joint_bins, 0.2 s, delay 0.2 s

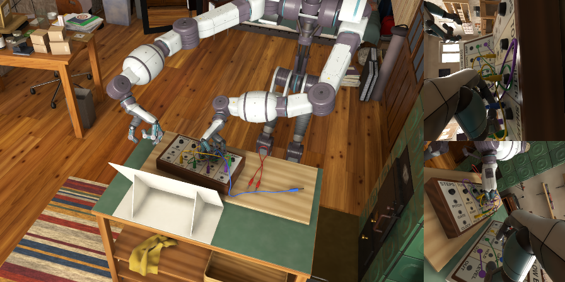R joints 87 40 -84 32 134 -77 -135, 878 -453 1005, 48 14 -87, -27 96 0, 35, tips 23 20 140, 23 96 142, 9 54 93. L joints 73 0 -98 77 -4 -88 38, 735 -175 905, 53 65 -54, -81 58 -10, 0, tips 22 -45 131, 27 -70 135, 9 -55 79. Torso joints 554. Base. Camera 1870 211 2044, -71 -26 -66, -38 92 4

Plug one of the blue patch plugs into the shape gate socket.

128 128 128 129 128 128 128 76 128 128 128 128 128 128 128 128 128 128 128 128 128 128 128 128 0 128 128 128 128 128 128 128 128 128 128 128 128 128
